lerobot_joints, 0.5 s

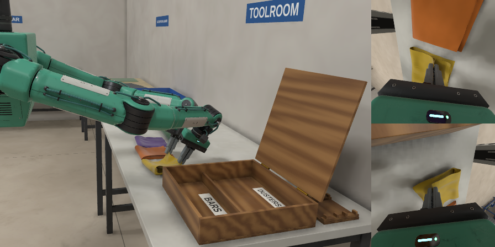R joints 71 12 -78 45 95 -99 -55, 674 -91 900, -45 17 -87, -89 -1 46, 3. L joints 66 6 -68 48 86 -102 -47, 652 25 899, -45 -18 -87, 89 0 -46, 3. Torso joints 705. Base. Camera 273 -1346 1378, 30 92 -24, 95 -30 4
{"right_j1.pos": 71.1, "right_j2.pos": 11.5, "right_j3.pos": -78.2, "right_j4.pos": 45.3, "right_j5.pos": 94.6, "right_j6.pos": -99.5, "right_j7.pos": -54.9, "right_grip.pos": 2, "left_j1.pos": 66.3, "left_j2.pos": 6.5, "left_j3.pos": -68.2, "left_j4.pos": 48.2, "left_j5.pos": 85.7, "left_j6.pos": -101.8, "left_j7.pos": -47.4, "left_grip.pos": 3, "t1.pos": 704.6, "forward.pos": 0.0, "left.pos": 0.0, "turn_left.pos": 0.0}

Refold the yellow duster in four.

{"right_j1.pos": 72.4, "right_j2.pos": 1.8, "right_j3.pos": -79.2, "right_j4.pos": 24.5, "right_j5.pos": 93.3, "right_j6.pos": -101.8, "right_j7.pos": -67.2, "right_grip.pos": 4, "left_j1.pos": 67.2, "left_j2.pos": 2.6, "left_j3.pos": -68.1, "left_j4.pos": 37.6, "left_j5.pos": 85.6, "left_j6.pos": -101.8, "left_j7.pos": -51.9, "left_grip.pos": 4, "t1.pos": 704.6, "forward.pos": 0.0, "left.pos": 0.0, "turn_left.pos": 0.0}
